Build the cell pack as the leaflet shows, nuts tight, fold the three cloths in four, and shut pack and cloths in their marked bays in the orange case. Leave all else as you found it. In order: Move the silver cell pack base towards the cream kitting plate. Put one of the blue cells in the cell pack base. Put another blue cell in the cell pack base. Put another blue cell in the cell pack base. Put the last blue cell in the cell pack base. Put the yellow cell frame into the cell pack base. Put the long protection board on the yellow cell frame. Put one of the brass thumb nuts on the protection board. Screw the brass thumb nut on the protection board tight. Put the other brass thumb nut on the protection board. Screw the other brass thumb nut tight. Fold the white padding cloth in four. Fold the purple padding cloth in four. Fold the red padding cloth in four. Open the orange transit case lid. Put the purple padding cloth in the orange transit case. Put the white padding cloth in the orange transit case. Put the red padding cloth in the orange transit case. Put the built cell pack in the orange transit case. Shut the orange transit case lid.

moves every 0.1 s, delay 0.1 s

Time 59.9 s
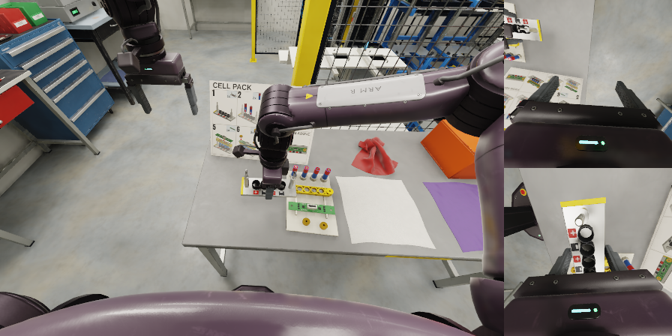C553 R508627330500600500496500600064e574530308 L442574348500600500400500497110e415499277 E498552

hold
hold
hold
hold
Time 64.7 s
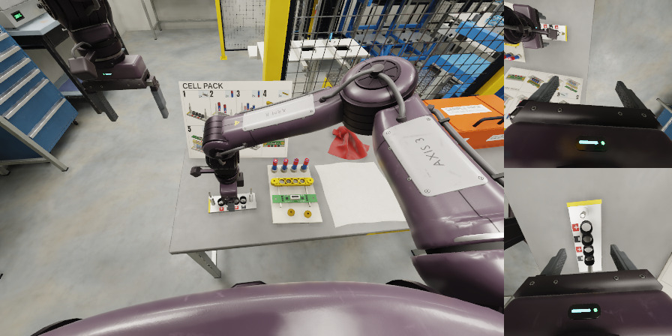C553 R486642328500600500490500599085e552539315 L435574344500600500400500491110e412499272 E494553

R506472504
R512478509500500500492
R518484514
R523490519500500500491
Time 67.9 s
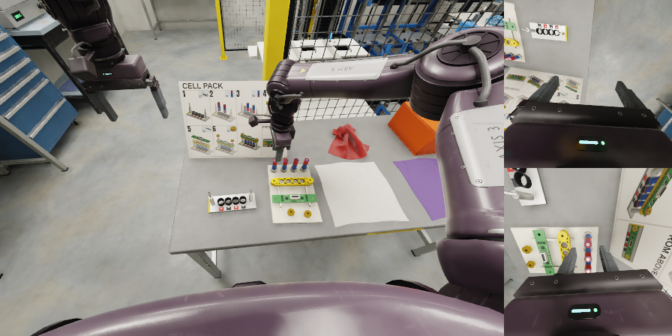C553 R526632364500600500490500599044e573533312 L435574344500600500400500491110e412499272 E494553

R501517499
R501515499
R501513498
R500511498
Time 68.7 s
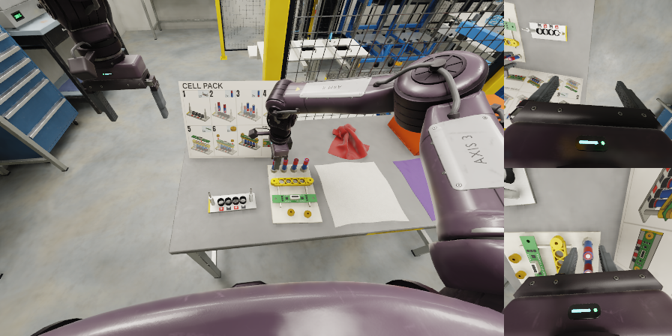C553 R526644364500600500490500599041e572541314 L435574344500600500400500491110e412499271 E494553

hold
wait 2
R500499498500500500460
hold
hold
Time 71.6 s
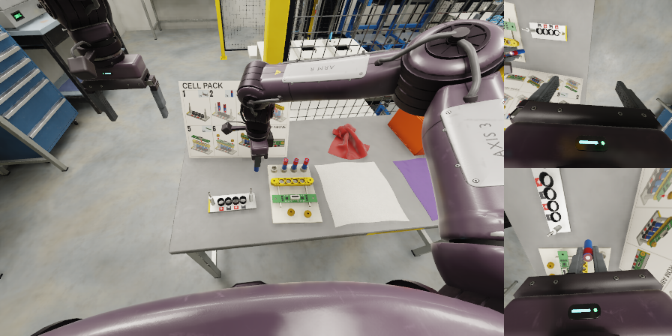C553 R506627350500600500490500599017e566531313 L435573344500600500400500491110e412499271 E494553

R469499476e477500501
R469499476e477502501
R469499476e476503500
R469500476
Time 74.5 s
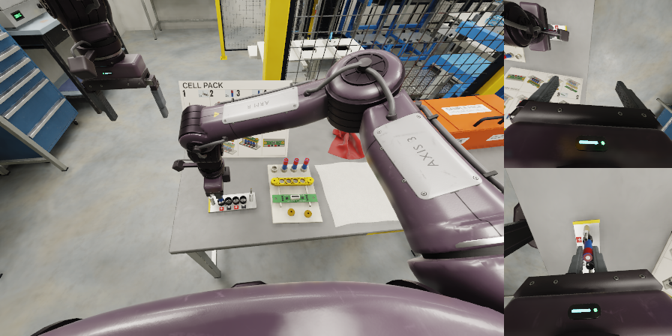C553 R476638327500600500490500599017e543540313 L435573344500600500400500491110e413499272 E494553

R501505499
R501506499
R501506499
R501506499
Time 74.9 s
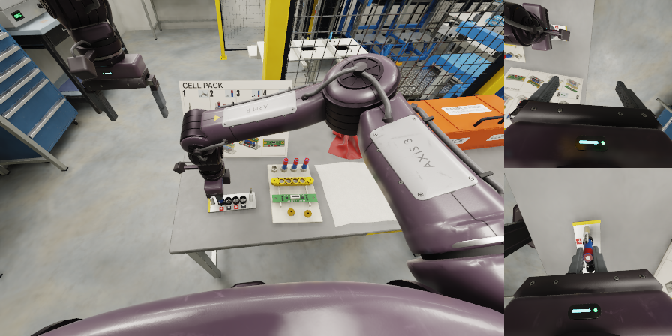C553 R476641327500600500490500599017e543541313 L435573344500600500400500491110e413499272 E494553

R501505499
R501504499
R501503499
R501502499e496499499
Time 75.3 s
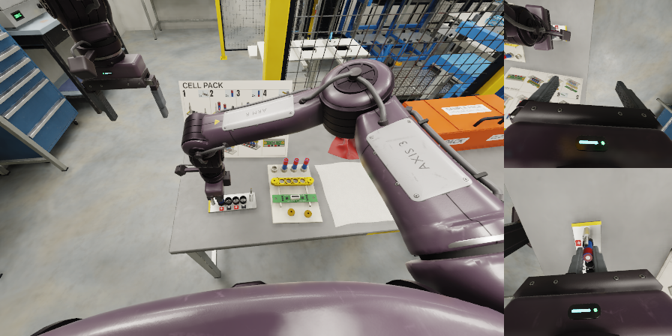C553 R476643327500600500490500599017e542543314 L435573344500600500400500491110e413499272 E494553

R501502499
hold
R501502499
hold
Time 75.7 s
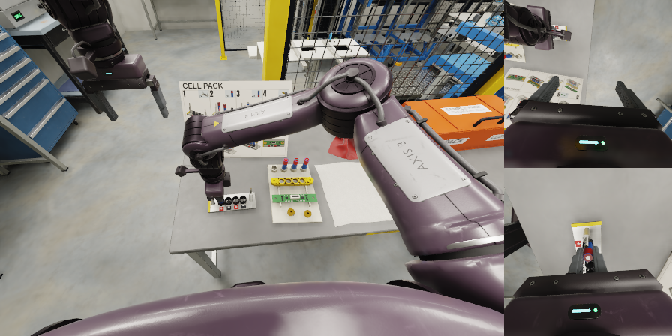C553 R476644328500600500490500599017e542543314 L435573345500600500400500491110e413499272 E494553

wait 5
R502500499
R502499499
R502498499
R501496499
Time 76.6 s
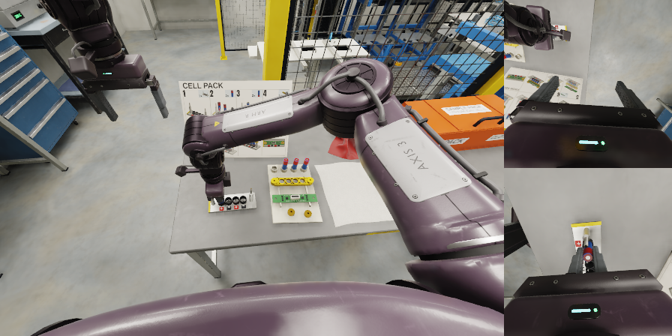C553 R476644327500600500490500599017e542542313 L435574345500600500400500491110e413499272 E494553

R501496499
R501497499
hold
hold
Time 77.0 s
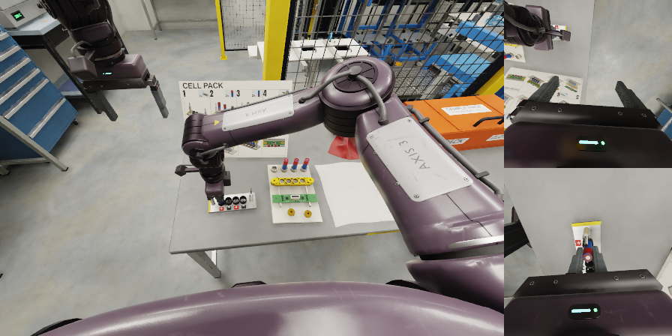C553 R476643327500600500490500599017e542542313 L435573344500600500400500491110e413499272 E494553

hold
R501498499
R501497499
R501495499
R501494499
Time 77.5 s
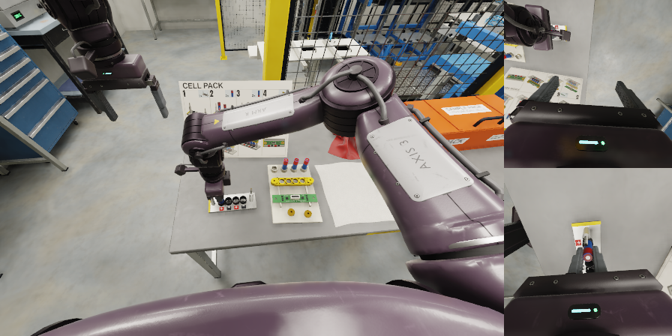C553 R476643327500600500490500599017e542542313 L435573345500600500400500491110e413499272 E494553

R501494499
hold
R501500499
R502504499
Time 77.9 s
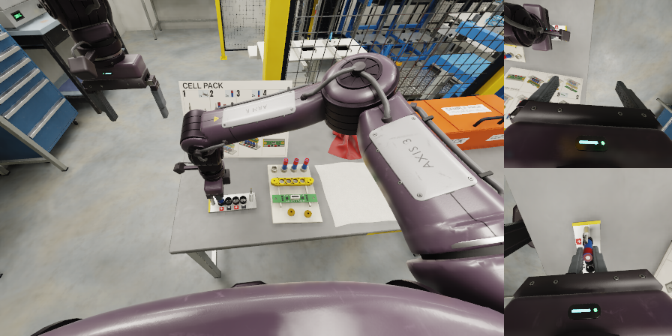C553 R476641327500600500490500599017e543541313 L435573344500600500400500491110e413499272 E494553

R502506499
R501506499
R501505499
R501504499
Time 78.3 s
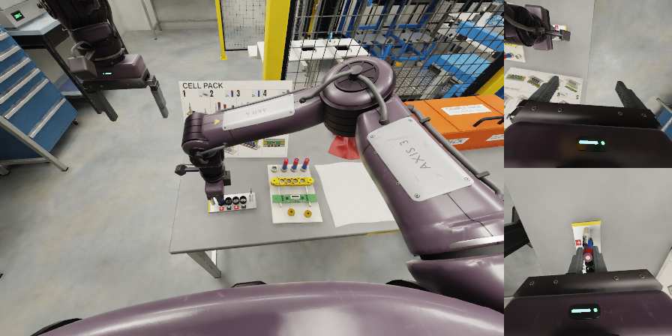C553 R476643327500600500490500599017e542543313 L435573345500600500400500491110e413499272 E494553

R501504499
R501504499
R501506499
R501507499
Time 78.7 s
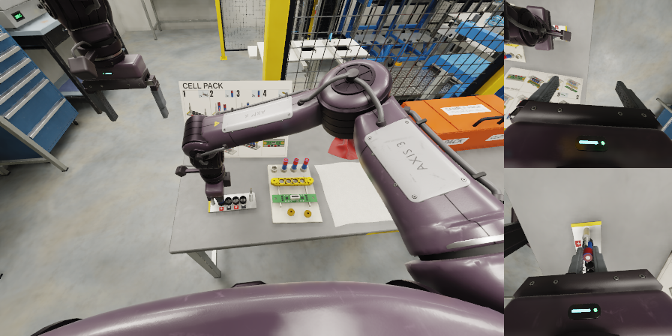C553 R476644328500600500490500599017e542543314 L435573345500600500400500491110e412499272 E494553

R501508499
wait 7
R501507499
R501506499
R501504499
R501502499
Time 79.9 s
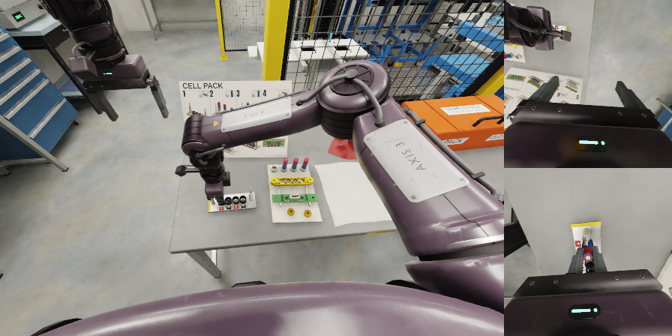C553 R476644328500600500490500599017e541543314 L435574345500600500400500491110e412499273 E494553

R502500499
R501499498
R501497498
hold
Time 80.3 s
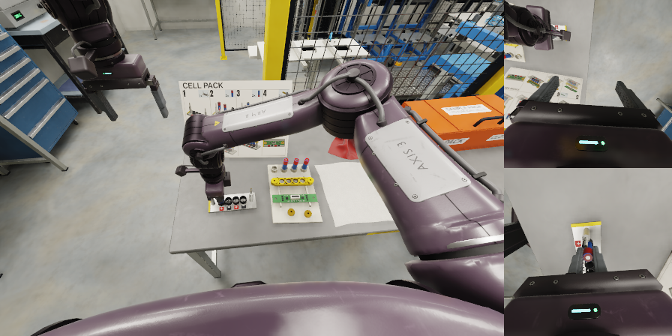C553 R476644327500600500490500599017e542543313 L435573345500600500400500491110e413499272 E494553

R502497499
hold
hold
hold
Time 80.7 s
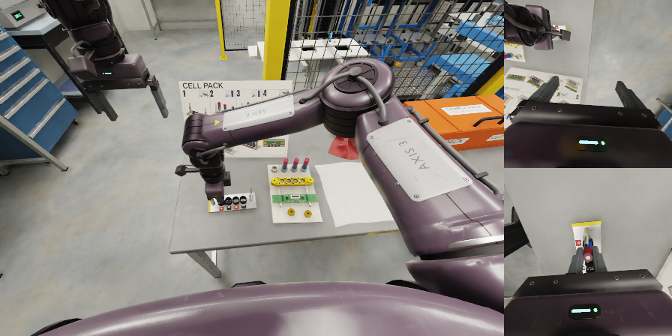C553 R476643327500600500490500599017e542542313 L435573344500600500400500491110e413499272 E494553

R501500499
R501501499
R501501499
R501501499
R501501499
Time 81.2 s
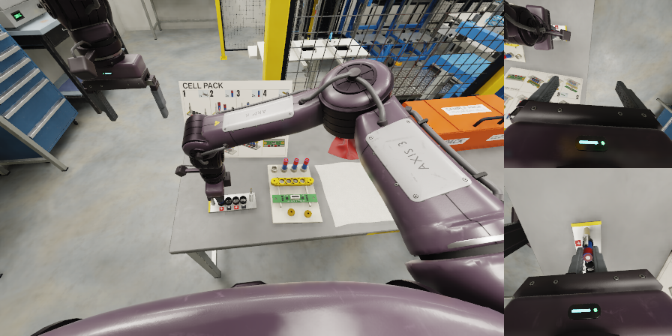C553 R476644327500600500490500599017e542543314 L435573344500600500400500491110e413499272 E494553

R501501499
hold
hold
R501500499500500500523
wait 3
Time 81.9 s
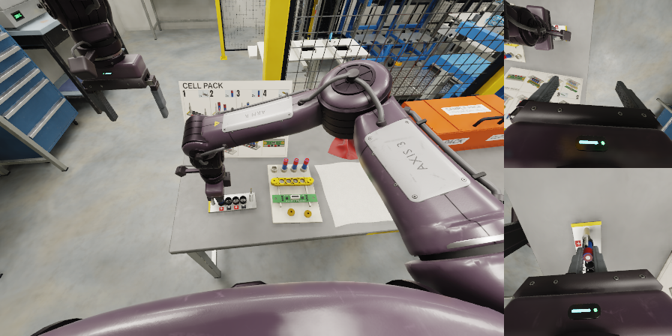C553 R476644327500600500490500599017e542543314 L435573345500600500400500491110e413499272 E494553

R501500499
hold
hold
hold
R501496499
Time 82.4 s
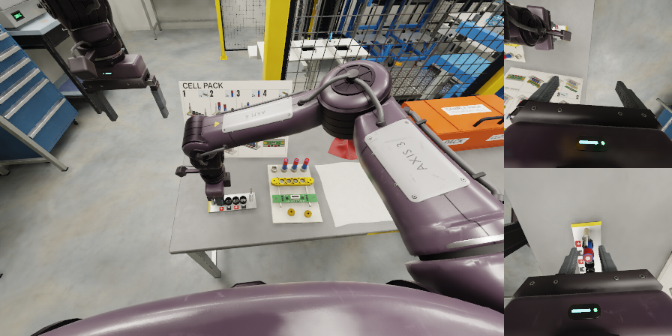C553 R476644327500600500490500599040e542543314 L435573344500600500400500491110e413499272 E494553

R501493499
R501487499
R502482499
R503478499
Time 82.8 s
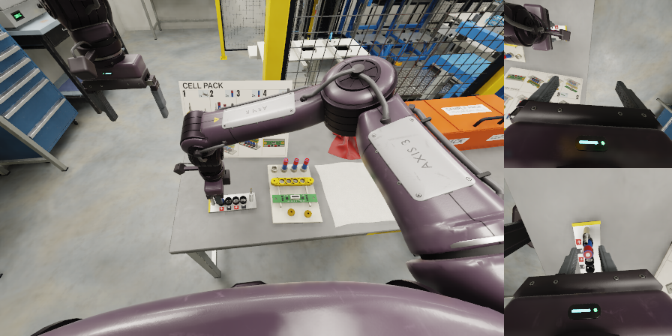C553 R476640327500600500490500599040e543542313 L435573344500600500400500491110e413499272 E494553

R504477500e503485498
R509479504
R516483509
R526489514
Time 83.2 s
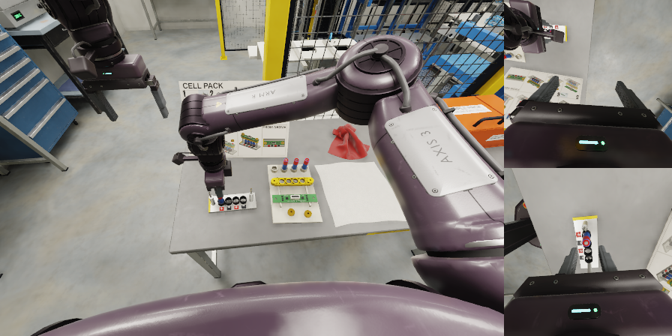C553 R480630330500600500490500599040e548534313 L435574345500600500400500491110e413499272 E494553

R534494519
R538497522
R540498523
R541498523
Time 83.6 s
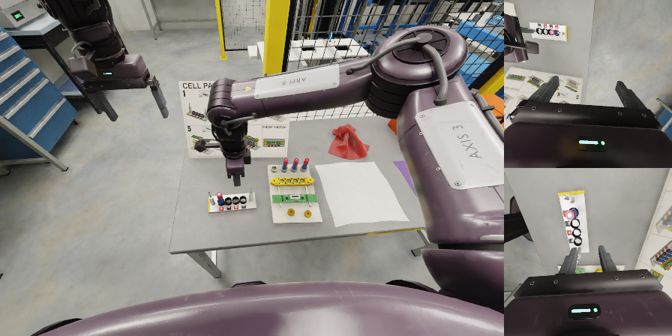C553 R495629339500600500490500599040e560533313 L435574344500600500400500491110e412499272 E494553

R540499523e525495497
R540499523
R540498523
R541498523
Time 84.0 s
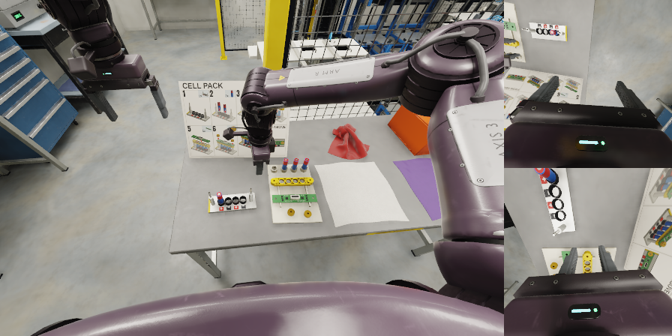C553 R511628349500600500490500599040e569531312 L435574344500600500400500491110e412499272 E494553

R540499523
R537502521
R533504519
R526508515e504504500
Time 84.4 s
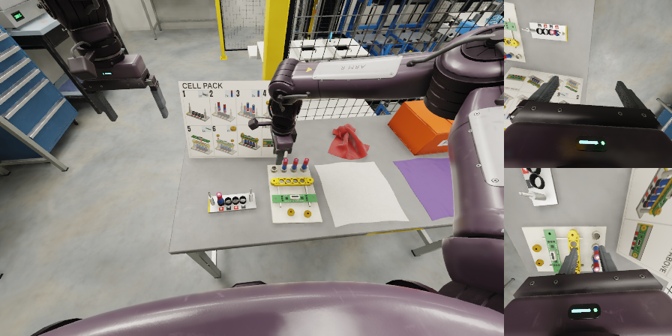C553 R527629359500600500490500599040e577532310 L435573344500600500400500491110e412499271 E494553

R520512511e500504501
R513514507e497508503
R508514504
R504513501
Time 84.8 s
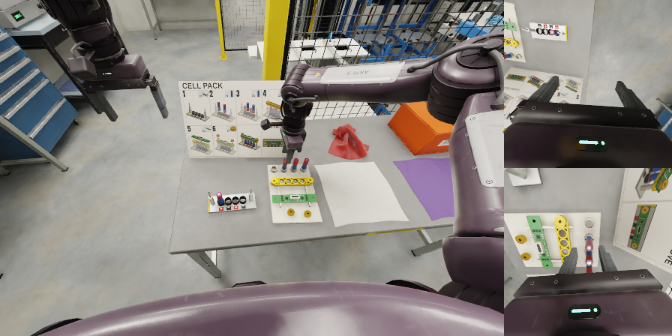C553 R535635364500600500490500599040e579535311 L435574344500600500400500491110e412499271 E494553

R502513499
R501512499
R500511499
R500511499
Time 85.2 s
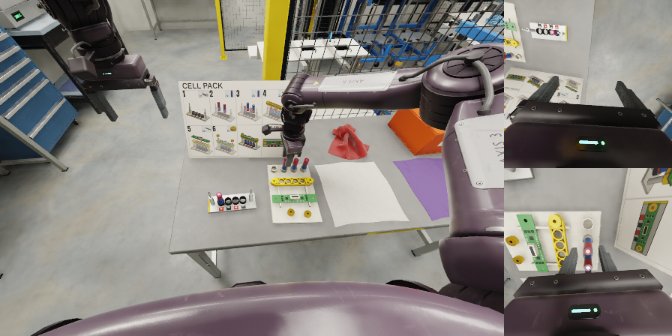C553 R536640364500600500490500599040e579537311 L435574344500600500400500491110e412499271 E494553

R500509499
R500506499
R500503498
hold
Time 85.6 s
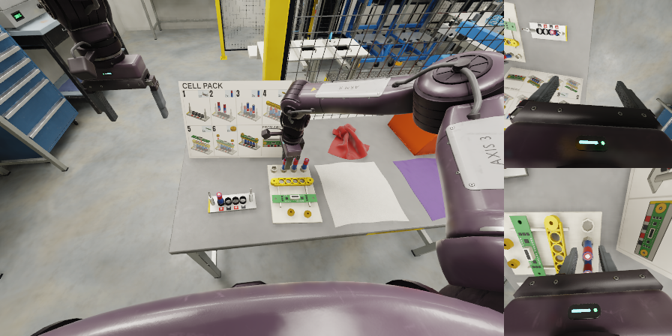C553 R536644364500600500490500599040e578540312 L435574344500600500400500491110e412499271 E494553

hold
R500499499
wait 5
R499499498
hold
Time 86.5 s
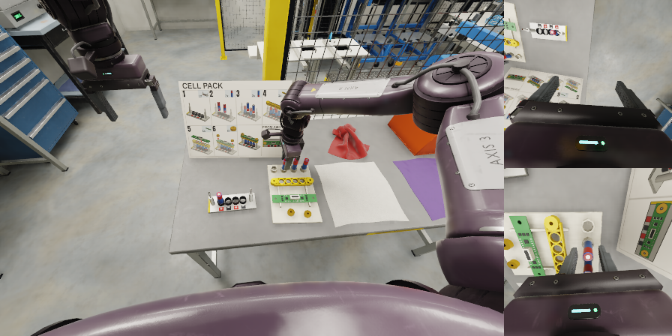C553 R536644364500600500490500599040e578540312 L435574344500600500400500491110e412499271 E494553

R500499499
hold
R501500499500500500460
hold
hold
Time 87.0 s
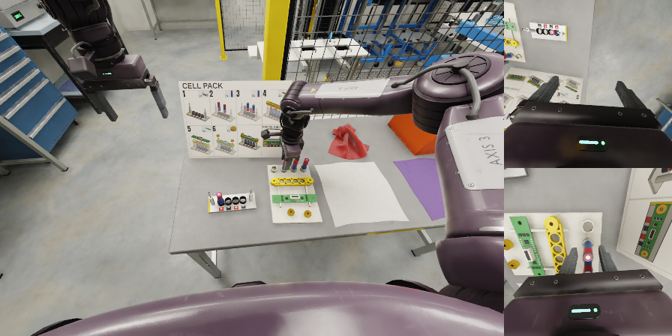C553 R536645364500600500490500599040e578540312 L435574344500600500400500491110e412499271 E494553

hold
hold
hold
hold
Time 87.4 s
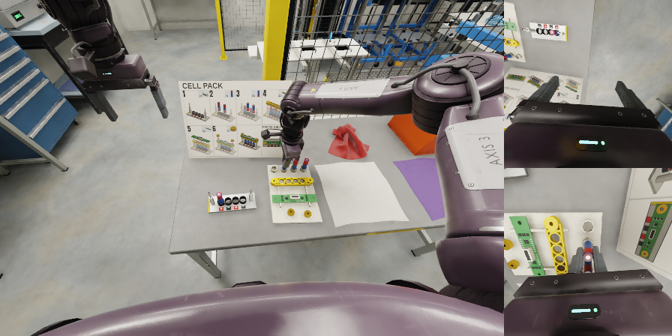C553 R536645364500600500490500599017e578540312 L435574344500600500400500491110e412499271 E494553

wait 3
R500497498
R500495498
R500493499
R501490499
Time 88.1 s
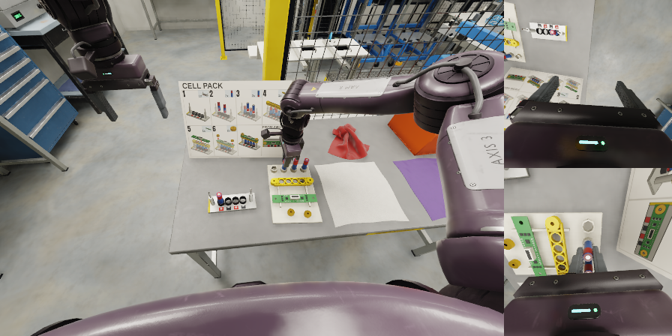C553 R536643364500600500490500599017e578539312 L435574344500600500400500491110e412499271 E494553

R500487499
R499484498
R495479497
R492476495
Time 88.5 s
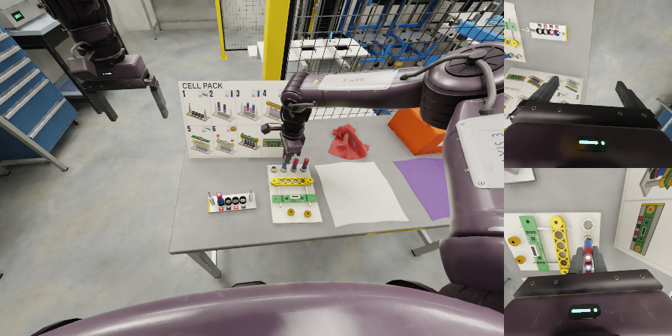C553 R535637364500600500490500599017e579537311 L435574344500600500400500491110e412499271 E494553

R487477492
R482480490
R476485487
R472491484
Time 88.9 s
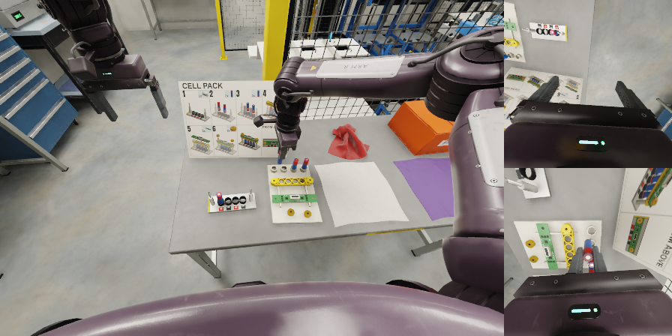C553 R528628361500600500490500600017e578532310 L435573344500600500400500491110e412499271 E494553

R468496481
R467499480
R467500480
R467499480
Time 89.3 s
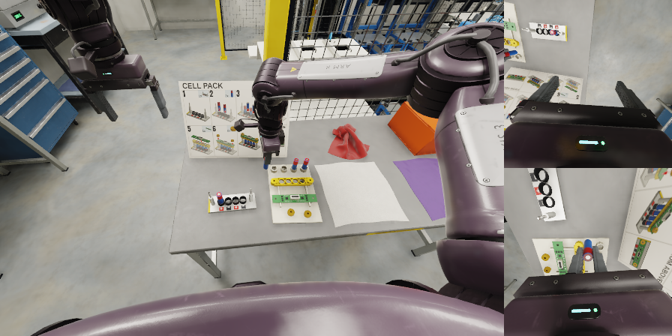C553 R514627353500600500490500599017e572532312 L435574344500600500400500491110e412499271 E494553

R467499480
R467500480
R468500480e474502502
R470500480e476499500
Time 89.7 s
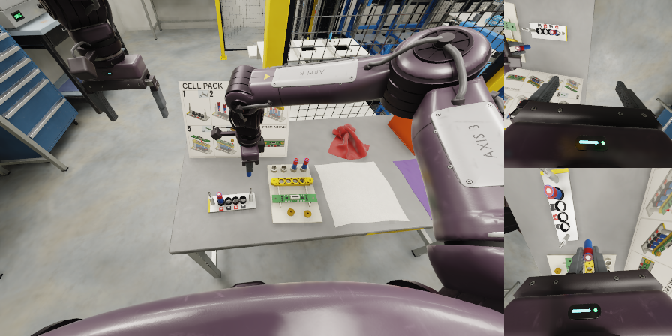C553 R497627343500600500490500599017e561533313 L435574344500600500400500491110e412499272 E494553

R475500479e481501500
R482502478
R491505478
R498507479
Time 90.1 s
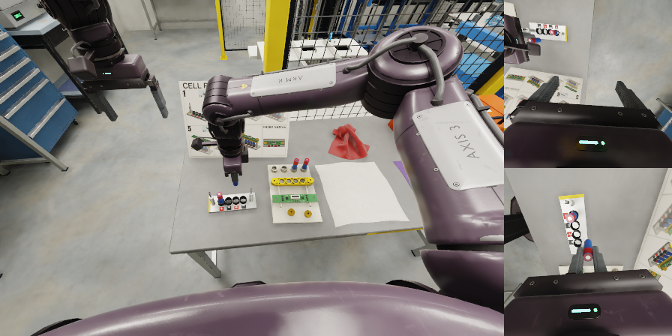C553 R489628336500600500490500599017e556533313 L435573344500600500400500491110e413499272 E494553

R501509482
R502510486
R502511492
R501511496
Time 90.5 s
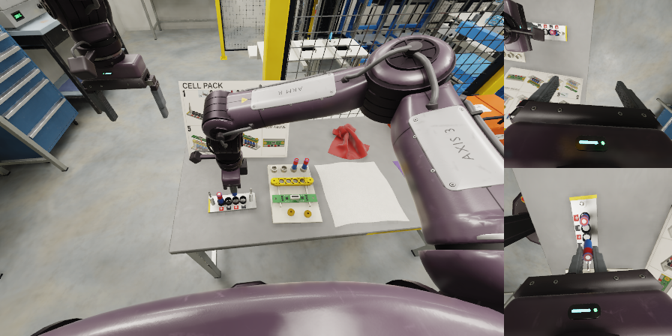C553 R489633329500600500490500599017e556536314 L435573345500600500400500491110e412499272 E494553

R501511497
R501509499
R501506499
R501503499
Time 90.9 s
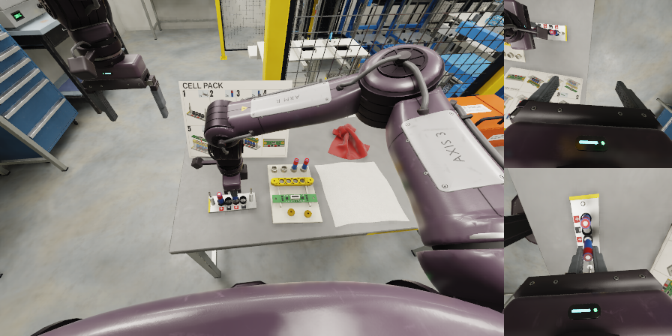C553 R489637329500600500490500599017e556539315 L435574344500600500400500491110e412499272 E494553

R501501499
hold
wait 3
R502499499
hold
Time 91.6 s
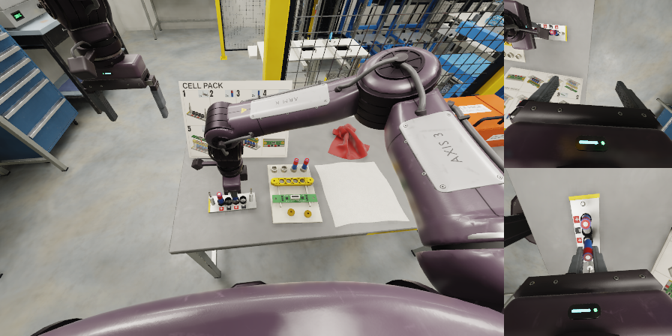C553 R489638328500600500490500599017e555539315 L435573344500600500400500491110e412499272 E494553

R502499499
hold
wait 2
R501500499
R501502499
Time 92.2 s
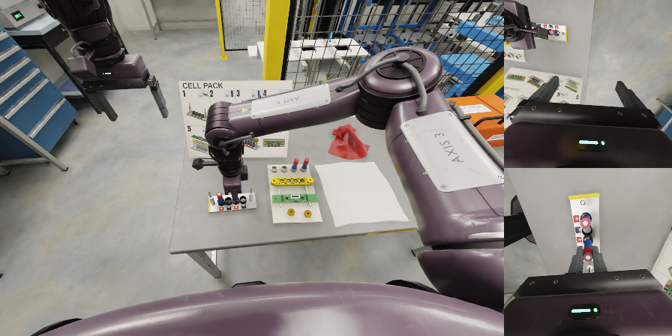C553 R489638329500600500490500599017e556539315 L435573344500600500400500491110e412499272 E494553

R501504499
R501505499
R501506499
R501507499
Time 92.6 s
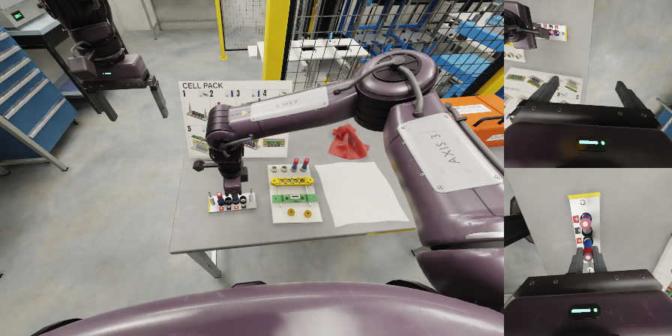C553 R489640328500600500490500599017e555540315 L435573344500600500400500491110e412499272 E494553

R501506499
R501505499
R501505499
R501504499
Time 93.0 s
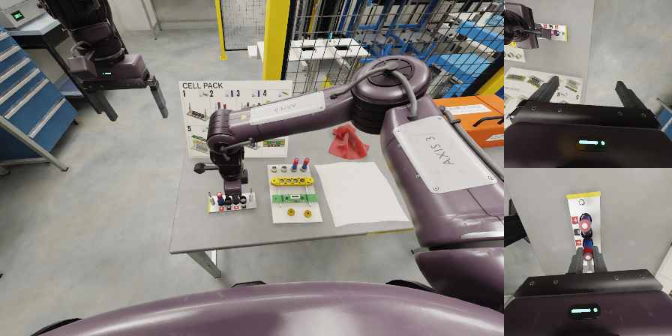C553 R489643329500600500490500599017e555542315 L435573344500600500400500491110e412499272 E494553

R501503499
R501502499
hold
R501502499
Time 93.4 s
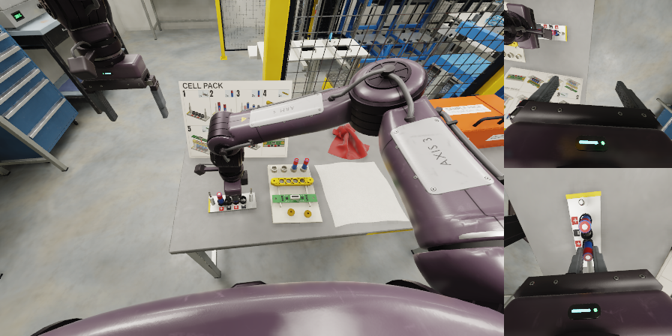C553 R489644329500600500490500599017e554543315 L435573345500600500400500491110e412499272 E494553

hold
hold
R501502499500500500523
hold
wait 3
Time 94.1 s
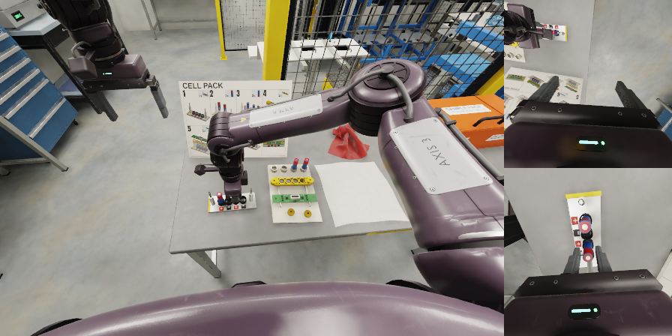C553 R489645329500600500490500599035e554543315 L435574345500600500400500491110e412499272 E494553

hold
hold
hold
hold
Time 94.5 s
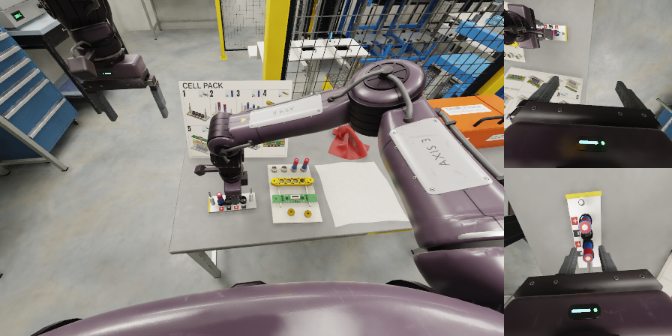C553 R489645329500600500490500599040e554543315 L435573344500600500400500491110e412499272 E494553

R501497499
R501493499
R501487499e501491499
R502482499e501487498
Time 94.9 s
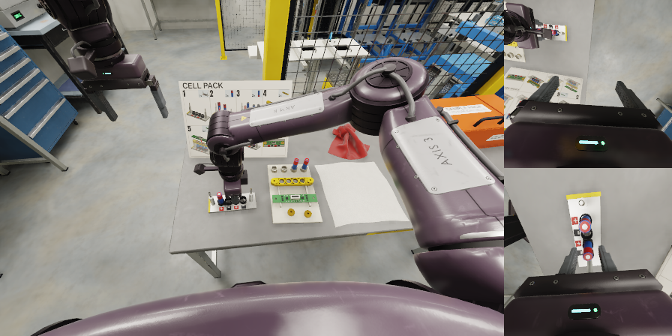C553 R489643328500600500490500599040e555543315 L435573344500600500400500491110e412499272 E494553

R502478499
R502476500
R505477502
R511481505
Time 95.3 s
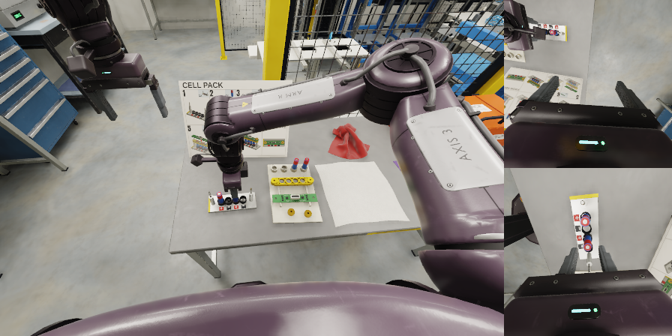C553 R489633329500600500490500599040e556537314 L435573344500600500400500491110e413499272 E494553

R520486511
R529491516
R536496520
R539499523
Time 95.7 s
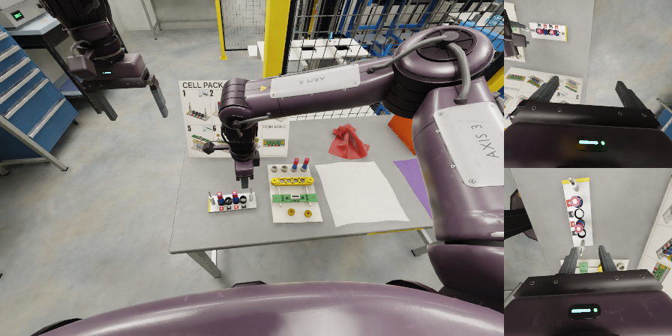C553 R501627336500600500490500599040e567533313 L435573345500600500400500491110e413499272 E494553

R540500524e524497496
R540499524e523496495
R540499523e521498495
R541500523e519501495
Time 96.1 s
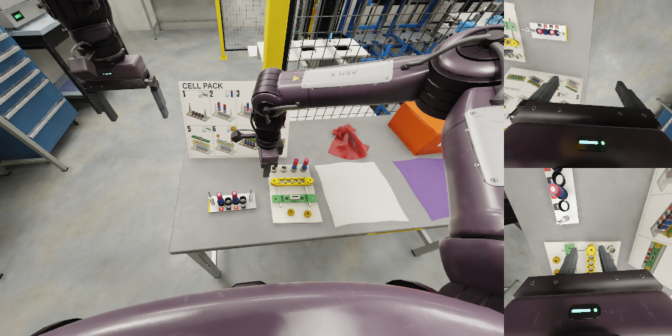C553 R516628346500600500490500599040e575532311 L435574344500600500400500491110e412499272 E494553

R540499524e516501495
R539500523e513502496
R536502522e510502497
R533505519e505503499
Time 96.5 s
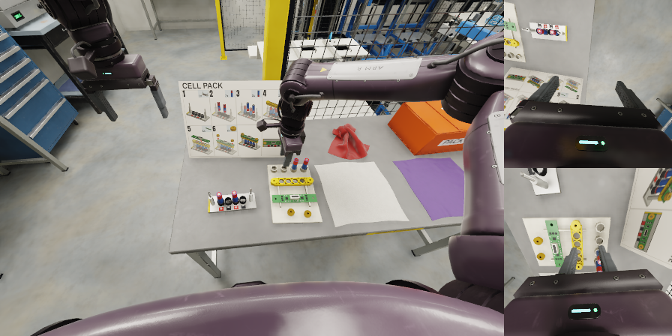C553 R534628356500600500490500599040e584532309 L435573344500600500400500491110e412499272 E494553

R526508515
R520511512
R513514507
R508515503
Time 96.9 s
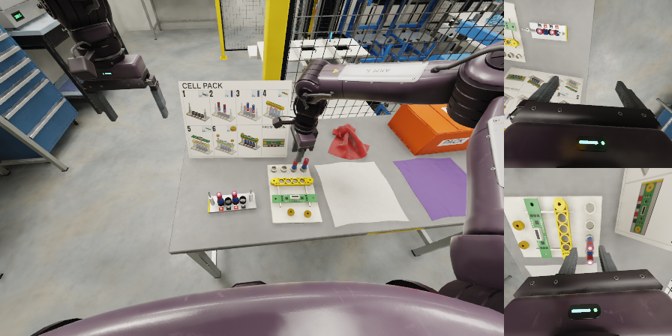C553 R544633363500600500490500599040e586534308 L435573344500600500400500491110e412499271 E494553

R503513502
R501513500
R500512499
R500511498
